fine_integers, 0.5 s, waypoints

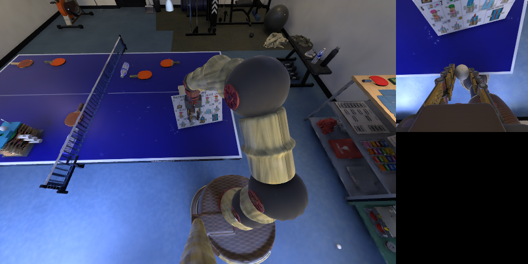R 546 189 342, 0 0 -100, -1 -100 0, 36. Base. Head -3 60. Camera 43 188 1038, 49 -3 -87, -5 -100 0
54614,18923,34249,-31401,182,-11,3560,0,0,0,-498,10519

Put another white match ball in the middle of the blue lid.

54623,19027,34225,-31415,180,-6,3465,-1197,11269,-2,-499,10521
